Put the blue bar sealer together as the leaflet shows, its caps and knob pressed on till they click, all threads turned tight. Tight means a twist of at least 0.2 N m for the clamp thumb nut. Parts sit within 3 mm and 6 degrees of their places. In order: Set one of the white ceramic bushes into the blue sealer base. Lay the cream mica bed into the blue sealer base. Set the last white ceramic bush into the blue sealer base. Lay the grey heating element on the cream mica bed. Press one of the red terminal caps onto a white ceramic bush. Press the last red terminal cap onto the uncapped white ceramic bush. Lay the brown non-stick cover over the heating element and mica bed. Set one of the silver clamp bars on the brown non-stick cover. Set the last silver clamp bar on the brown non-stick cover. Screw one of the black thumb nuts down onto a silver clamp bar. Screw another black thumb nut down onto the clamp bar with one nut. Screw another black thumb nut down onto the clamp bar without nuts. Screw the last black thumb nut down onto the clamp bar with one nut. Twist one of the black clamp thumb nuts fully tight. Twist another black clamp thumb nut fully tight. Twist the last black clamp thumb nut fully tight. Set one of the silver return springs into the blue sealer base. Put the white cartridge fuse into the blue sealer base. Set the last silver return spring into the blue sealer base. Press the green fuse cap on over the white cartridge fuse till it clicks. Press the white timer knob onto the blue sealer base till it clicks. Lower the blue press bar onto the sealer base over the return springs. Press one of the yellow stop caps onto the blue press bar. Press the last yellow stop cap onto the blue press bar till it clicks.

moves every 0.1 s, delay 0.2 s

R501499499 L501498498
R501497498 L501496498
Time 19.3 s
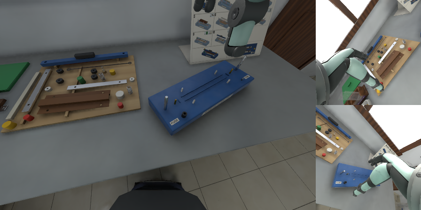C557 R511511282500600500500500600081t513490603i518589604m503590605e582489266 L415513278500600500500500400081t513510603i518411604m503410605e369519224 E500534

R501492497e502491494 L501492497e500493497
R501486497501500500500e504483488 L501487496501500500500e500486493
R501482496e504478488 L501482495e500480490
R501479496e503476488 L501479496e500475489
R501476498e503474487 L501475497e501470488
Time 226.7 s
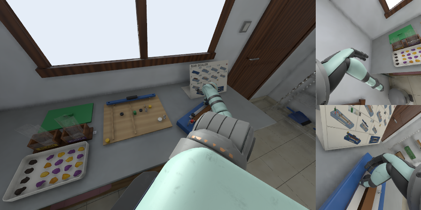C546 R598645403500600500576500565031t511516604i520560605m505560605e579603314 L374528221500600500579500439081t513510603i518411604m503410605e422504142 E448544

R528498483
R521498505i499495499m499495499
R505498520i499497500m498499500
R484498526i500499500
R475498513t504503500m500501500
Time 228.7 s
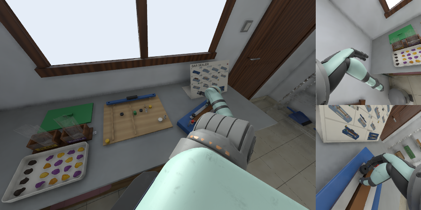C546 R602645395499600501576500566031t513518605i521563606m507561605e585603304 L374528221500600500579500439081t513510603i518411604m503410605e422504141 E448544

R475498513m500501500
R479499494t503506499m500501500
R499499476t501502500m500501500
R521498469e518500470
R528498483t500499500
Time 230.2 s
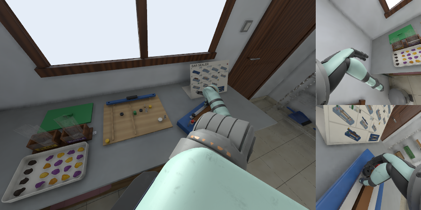C546 R600645395500600500576500565034t513518605i521566606m506565606e584604304 L374528221500600500579500439081t513510603i518411604m503410605e422504141 E448544

R483498527i500499500m499501501
R474498514e489502512
R478499494t505506500i500501500m500501500e498507492
R499499476t501502500
R521498469
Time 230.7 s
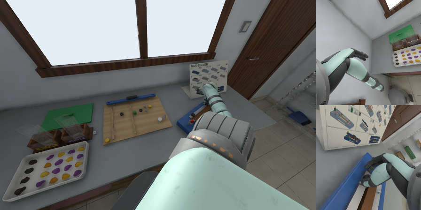C546 R598645403500600500576500565031t512516605i520560605m505560605e580602314 L374528221500600500579500439081t513510603i518411604m503410605e422504142 E448544

R528498483
R521498505i499494500m499495499
R505498520i499496500m498499500
R484498526i500499500
R475498514m500501501
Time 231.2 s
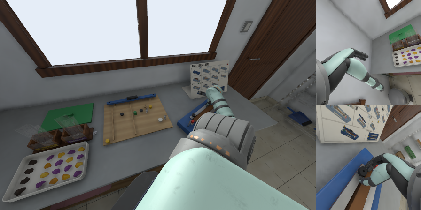C546 R604646397499600500576500565029t513518605i520561605m506559605e585602306 L374528221500600500579500439081t513510603i518411604m503410605e422504141 E448544

R478499494t504506500m500501500
R499499476t501502500
R521498469e518500471
R528498483
R521498505m499495499
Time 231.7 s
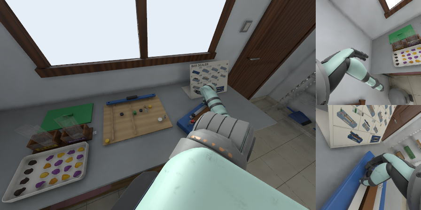C546 R597645398500600500576500565032t513518605i520560605m507566606e581605307 L374528221500600500579500439081t513510603i518411604m503410605e422504141 E448544

R505498520
R488498527
R486498521
R494499509t505507499m500501500
R498499502t502503499
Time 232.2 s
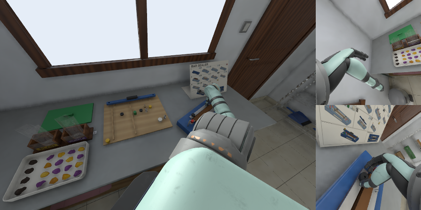C546 R601645403499600500576501565035t509512605i520561605m505560605e581601314 L374528221500600500579500439081t513510603i518411604m503410605e422504142 E448544

Rt500501500
R498497497
R490497491
R485498484
R501499474
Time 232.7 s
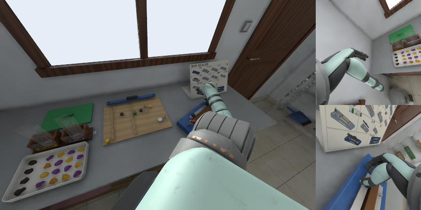C546 R599646405500600500576500565030t513519604i520561605m505560605e580601315 L374528221500600500579500439081t513510603i518411604m503410605e422504141 E448544

R520498470
R527499485m499493499
R521499505i498494499m499494499
R505498519m498499501
R483498527m499501501
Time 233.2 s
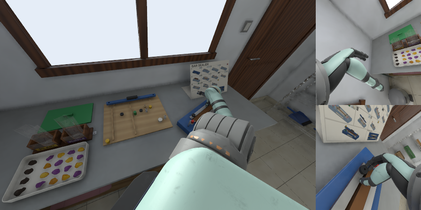C546 R602646395499600500576500566031t512518605i521563606m507560605e584604304 L374528221500600500579500439081t513510603i518411604m503410605e422504141 E448544

R474498514e490502512
R478499494t506506499m500501500
R499499476t502502500m500501500
R520497469
R527498483
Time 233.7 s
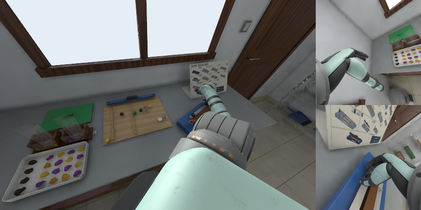C546 R596646401500600500576500565030t512518605i520560605m505560605e580603311 L374528221500600500579500439081t513510603i518411604m503410605e422504141 E448544

R522498505m500495499
R505498520
R485498525
R475498513m499501500
R479499494t504505499
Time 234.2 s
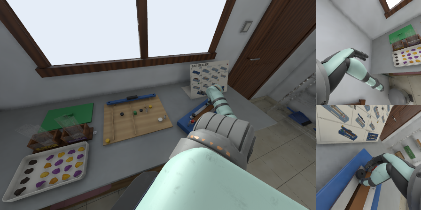C546 R603645400499600499576501565033t510515605i520561605m506559605e583602310 L374528221500600500579500439081t513510603i518411604m503410605e422504142 E448544

R499499477t501502499m500501500
R521498469e518500471
R528499483m499494499e515492487
R522499504m499494499
R505498519m498499500
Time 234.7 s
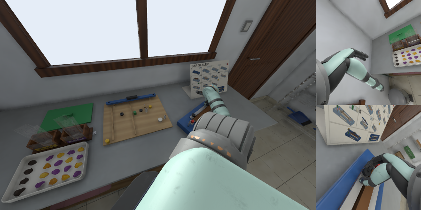C546 R600645395500600500576500565034t513519604i522565606m506565606e584604304 L374528221500600500579500439081t513510603i518411604m503410605e422504140 E448544

R486498525t500499500m498502500
R475498514t503503500
R478499495t506506500m500502500
R499499477t501502500
R519498469500499500500
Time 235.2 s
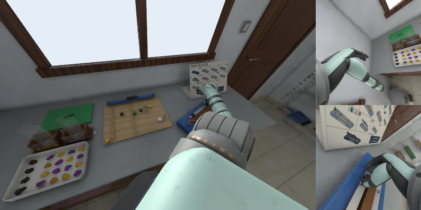C546 R597645403500600500576500565031t512516604i520560605m505559605e580602314 L374528221500600500579500439081t513510603i518411604m503410605e421504142 E448544

R520498482500492500500m499494499
R513498500500486500500m498491499
R502498509500482500500i498494500
R495500509500480500500i499497500m499499500
R495499506500475500500i500499500m500501500
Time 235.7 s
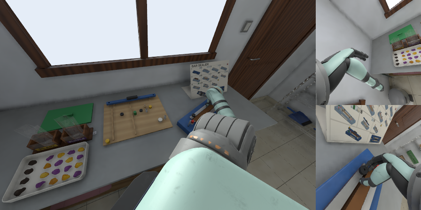C546 R602645396500600500568500574031t513518604i520562605m506561605e586602304 L374528221500600500579500439081t513510603i518411604m503410605e422504141 E448544

R498499503500469500500
R500498501500466500500i500501500
R501497499501468500500
R501497499501481501500
hold
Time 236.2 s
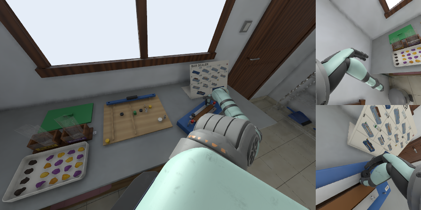C546 R600646399500600499522501598030t513518604i520560605m505561605e592595303 L374528221500600500579500439081t513510603i518411604m503410605e422504141 E448544

R499498500500499500500
hold
hold
R500498499
hold
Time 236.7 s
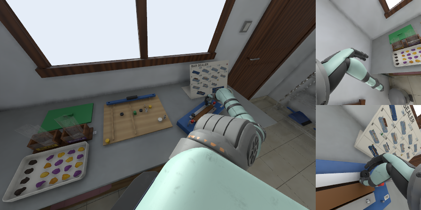C546 R600646399500600500505500600030t513519604i520561605m505561605e593593304 L374528221500600500579500439081t513510603i518411604m503410605e422504142 E448544

hold
hold
hold
Rt500499501
hold
Rt499498501
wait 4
Rt499497500
hold
hold
R501499498t500505500i500495500m500495500
hold
R501499498t499505500i500495500m500495500
R500498499500502500500t499500500i500495500m500495500
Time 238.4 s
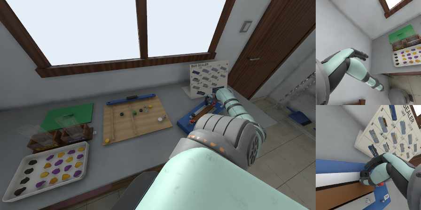C546 R600646399500600500505500600026t514521605i520559605m505559605e593593304 L374528221500600500579500439081t513510603i518411604m503410605e422504142 E448544

R500498499500511500500t499505498i500497499m500497499
R500499499500521500500t501515495i499493498m500493497
R500499499500524500500t502525491i498489496m500489495
R500498499500521500500t503519494i499492497m500492496
R500498500500517500500t504517495m500493497
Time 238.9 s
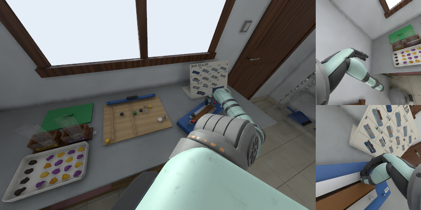C546 R600646399500600500526500597019t512523604i520555605m505555605e593594303 L374528221500600500579500439081t513510603i518411604m503410605e422504141 E448544

R500498500500513500500t506519494i498491498m499491497
R500497500500511500500t508522492i498491497m499490496
R501497500500510499500t509524491i498490497m499489495
R501498499500509499500t510524491
R500498499500509500500t511525491
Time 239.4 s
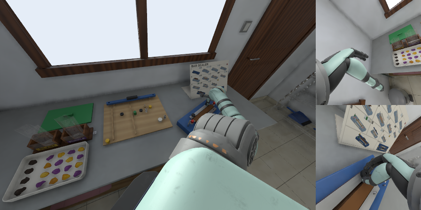C546 R600646399500600500551500586018t508524604i520554605m506555605e590597304 L374528221500600500579500439081t513510603i518411604m503410605e422504142 E448544

R500498499500510500500t512524491
R501497499500510500500
R501497500500509500500
R500498500500509500500t513524490i497490496m499489495
R500498499500510500500
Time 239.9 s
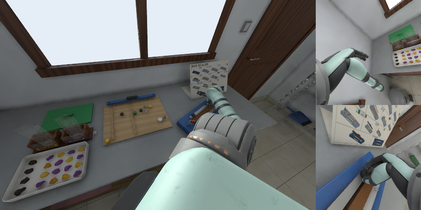C546 R600646399500600500565500576018t508524604i521554605m506555605e587600306 L374528221500600500579500439081t513510603i518411604m503410605e422504141 E448544

R501498500500510500500
R501498500500510500500t514524490i497489496m499488495
R500497499500509499500
R500497499500506500500
Rt515525490
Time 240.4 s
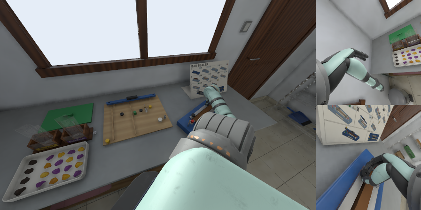C546 R600646399500600500577500563018t509524604i520554604m506555604e584602309 L374528221500600500579500439081t513510603i518411604m503410605e422504142 E448544

hold
hold
R500498500500505499500
R500498500500508499500
R500497499500509500500
R500498499500508500500
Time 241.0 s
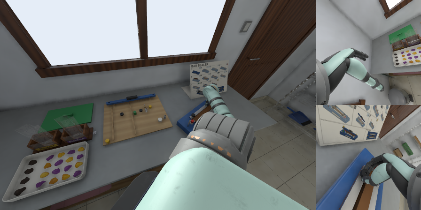C546 R600646399500600500581500559018t509524604i520554604m506555605e582603310 L374528221500600500579500439081t513510603i518411604m503410605e422504142 E448544

R500498500500505500500
hold
R501498499t515526489
Rt508523490
Rt505518494i498492498m499491497
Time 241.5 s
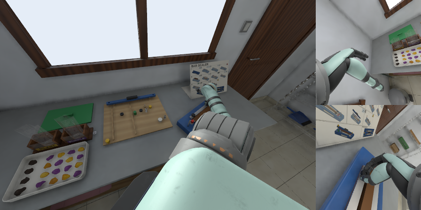C546 R600646399500600500586500551017t516525604i520554604m505556605e580604312 L374528221500600500579500439081t513510603i518411604m503410605e422504141 E448544

Rt501506498i499497499m500497499
Rt499499500i500501500m500501500
Rt499499500i500501500m500501500
Rt500498500i500502500m500502500
Ri500502500m500502500
Rt499494500i500506500m500506500
R500498499t497491500i500510500m500506500
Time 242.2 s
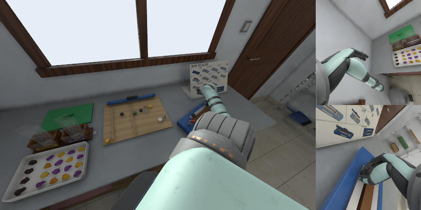C546 R600646399500600500586500551022t517522604i520556605m505558605e580604312 L374528221500600500579500439081t513510603i518411604m503410605e422504141 E448544

Rt496491500
Rt496496500i500503500
Rm500501500
hold
hold
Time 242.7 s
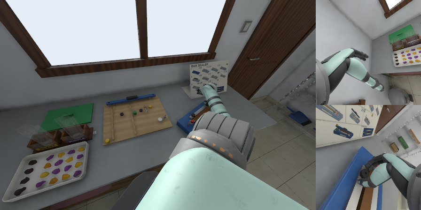C546 R601646399500600500586500551038t513514604i520564605m505564605e580604312 L374528221500600500579500439081t513510603i518411604m503410605e422504142 E448544

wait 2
R500497499
R500496499
R500492499
R497486499
R485482498500496500500
R471483496500491500500
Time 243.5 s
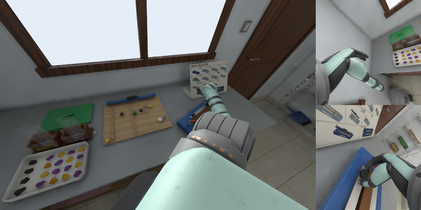C546 R601644399500600500586500551037t513514604i520564605m505564605e580603312 L374528221500600500579500439081t513510603i518411604m503410605e422504142 E448544

R459490494500487500500e499508490
R451496493500485500500e497509490
R448499492500484501500
R447499493500484501500
R447500493500484501500
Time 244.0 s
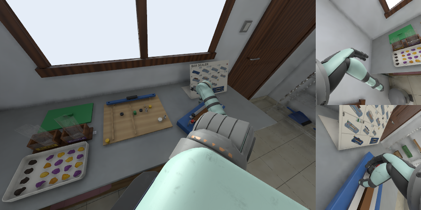C546 R583638396501600500576499565037t513514604i520564605m505564605e579607308 L374528221500600500579500439081t513510603i518411604m503410605e422504142 E448544

R447500492500483501500
R447500492499483500500
R447500493499484500500e491504504
R447500493500484501500
R447500493500483501500
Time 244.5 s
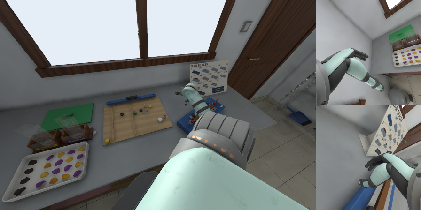C546 R554639392501600500552499586037t513514604i520564605m505564605e574612306 L374528221500600500579500439081t513510603i518411604m503410605e422504142 E448544

R447500493500483501500
R448499493500484501500
R448500492500484501500
R448500492500484501500
R449499493499484501500e483501515
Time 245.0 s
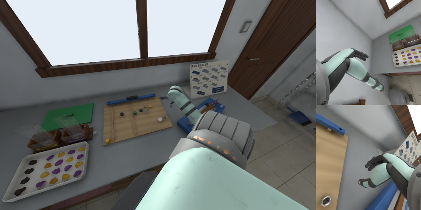C546 R525640388501600500523499597037t513514604i520564605m505564605e566614310 L374528221500600500579500439081t513510603i518411604m503410605e422504142 E448544

R449499493499483501500e482499516
R449500493500484501500e479500514
R448500493500484501500
R449499493500484500500
R449499492500484500500
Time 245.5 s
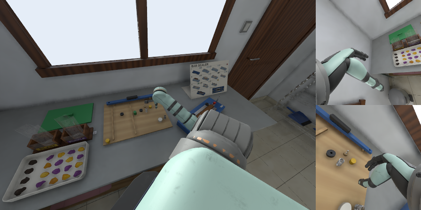C546 R496640384500600500492500600037t513514604i520564605m505564605e556615318 L374528221500600500579500439081t513510603i518411604m503410605e422504142 E448544

R449499492500483501500
R449499493500483501500
R449499493500484501500
R449499493500484501500
R449500492500484501500
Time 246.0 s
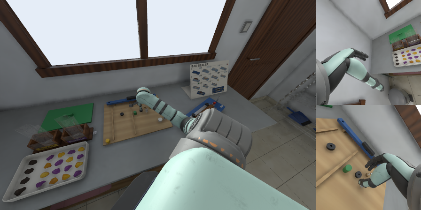C546 R467641380501600500461500592037t513514604i520564605m505564605e540614325 L374528221500600500579500439081t513510603i518411604m503410605e422504141 E448544

R450500493500485501500
R458504494500487501500
R469509495500490501500
R484511497500494501500
R496509499
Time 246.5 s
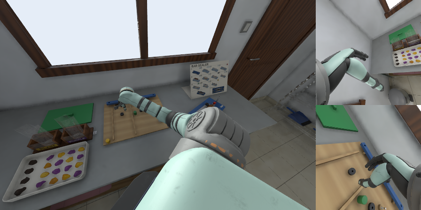C546 R440642376501600500437500577037t513514604i520564605m505564605e522610330 L374528221500600500579500439081t513510603i518411604m503410605e423504141 E448544

R501505500
R501502500
hold
hold
hold
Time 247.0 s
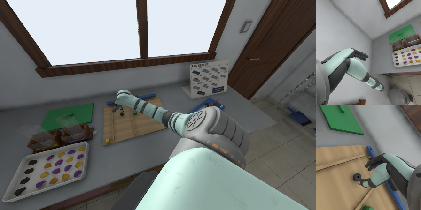C546 R435647376500600500433500574037t513514604i520564605m505564605e519610330 L374528221500600500579500439081t513510603i518411604m503410605e422504141 E448544

hold
R502498500
R503498500
hold
hold
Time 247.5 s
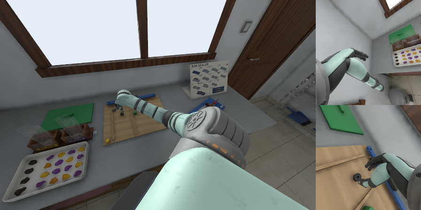C546 R435647376500600500433500574037t513514604i520564605m505564605e519610330 L374528221500600500579500439081t513510603i518411604m503410605e422504141 E448544

R501499500
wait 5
R501504500
R501511500
R501517500
R501521500
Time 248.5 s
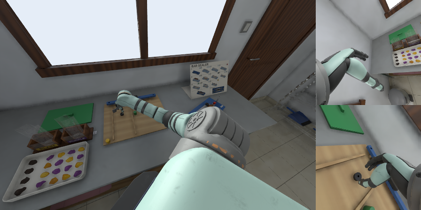C546 R435649376500600500433500574037t513514604i520564605m505564605e519610330 L374528221500600500579500439081t513510603i518411604m503410605e422504141 E448544

R501517499
R501510499
hold
hold
hold
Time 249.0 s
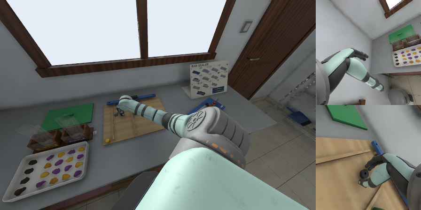C546 R435657376500600500433500574037t513514604i520564605m505564605e519612328 L374528221500600500579500439081t513510603i518411604m503410605e422504141 E448544

Rt500505500i500496500m500495500
hold
Rt500505500
Rt500504500i500497500m500495500
Rt500504500i500497500m500495500
Rt500504500i500497501m500495500
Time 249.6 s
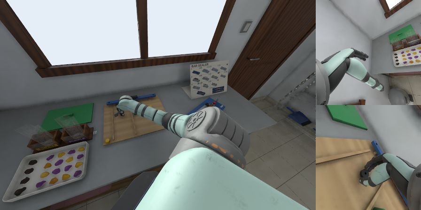C546 R435657376500600500433500574028t513519604i520560605m505559605e519612328 L374528221500600500579500439081t513510603i518411604m503410605e422504141 E448544

Rt500504500i500497501m500495500
Rt500499500i500496500m500501500
Ri500494500m500501500
Ri500494500
Rt500506499i500499499m500497499
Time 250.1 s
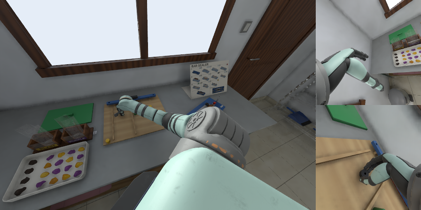C546 R435657376500600500433500574023t513521605i520556606m505556606e519612328 L374528221500600500579500439081t513510603i518411604m503410605e422504141 E448544

Rt501511498i500499499m500495499
R501496500
R501489500t501508498i499497499
R507482499500502500500t500504499i499497499m500497499
R519476497500504500500
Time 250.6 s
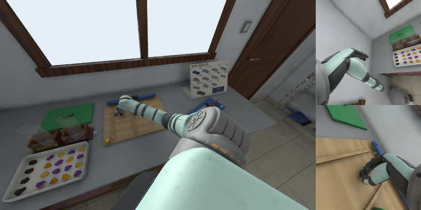C546 R435656376500600500433500574020t513522604i521556605m505555605e519612328 L374528221500600500579500439081t513510603i518411604m503410605e422504141 E448544

R533477495500506500500e529504499
R546485494500509500500t501506499e538507495
R552490493500511500500t501507499m500497499e541508489
R554492492499512500500
R554492493499512499500i499496499
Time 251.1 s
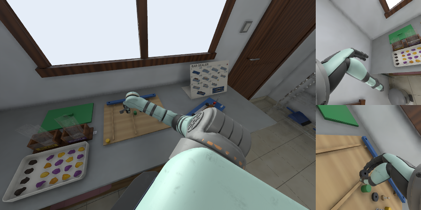C546 R452647374500600500442499581021t513522604i520555605m505554605e531613327 L375528221500600500579500439081t513510603i518411604m503410605e422504141 E448544

R554493493500511499500
R554493492500511499500
R554493492500512499500
R554493493500512500500
R554492493500511500500
